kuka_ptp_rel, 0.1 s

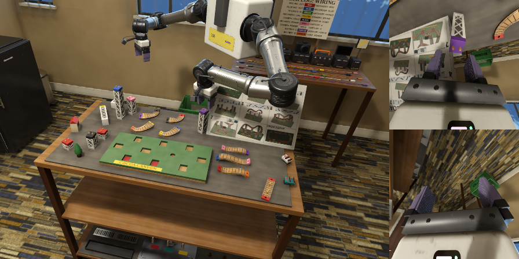R joints 34 66 -39 127 73 -100 50, 385 -340 207, 0 0 -100, 0 -100 0, 94. L joints 59 59 -76 131 82 -91 84, 337 237 175, -20 -5 -98, 25 -97 0, 49. Torso joints 421. Base. Camera 1006 1066 782, -48 -65 -58, -83 56 6

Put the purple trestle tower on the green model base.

L: PTP_REL {A1 0.05, A2 -0.52, A3 -0.06, A4 -0.01, A5 -0.08, A6 -0.19, A7 0.18}
